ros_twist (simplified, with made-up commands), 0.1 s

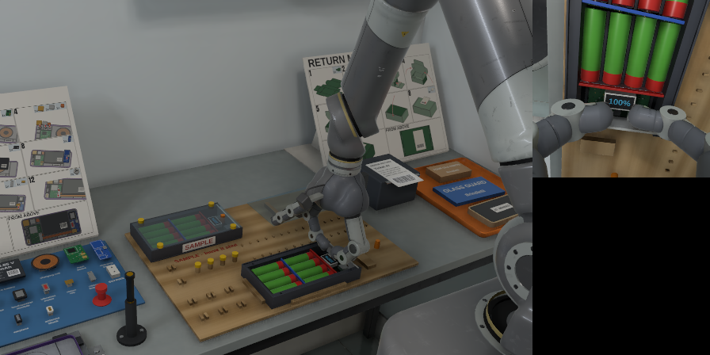R 512 -40 47, 0 2 -100, 99 15 1, 13, tips 0 -20 158, 30 125 157, 0 17 160, -30 125 157. Camera -261 594 720, 75 -47 -47, -49 -87 7

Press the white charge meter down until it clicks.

twist: {linear: {x: 0.000, y: 0.001, z: -0.040}, angular: {x: -0.03, y: 0.01, z: -0.31}}
gripper: {position: 0.013}
thumb: {thumb_x: 0.000, thumb_y: 0.000, thumb_z: 0.000}
index: {index_x: 0.000, index_y: 0.000, index_z: 0.000}
middle: {middle_x: 0.000, middle_y: 0.000, middle_z: 0.000}
ring: {ring_x: 0.000, ring_y: 0.000, ring_z: 0.000}
